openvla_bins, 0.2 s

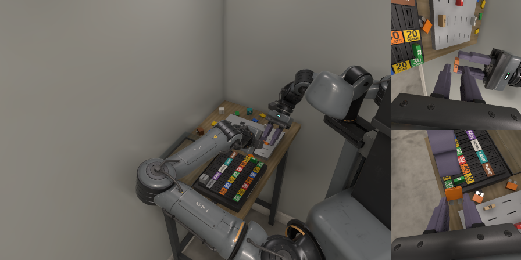R 299 42 1209, -42 89 17, -71 -43 55, 28. L 256 47 1159, 57 11 82, 39 -91 -15, 22. Base. Camera 948, -7 -77 -64

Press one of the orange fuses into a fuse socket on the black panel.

128 128 128 128 128 128 65 128 128 128 128 128 128 59 128 128 128
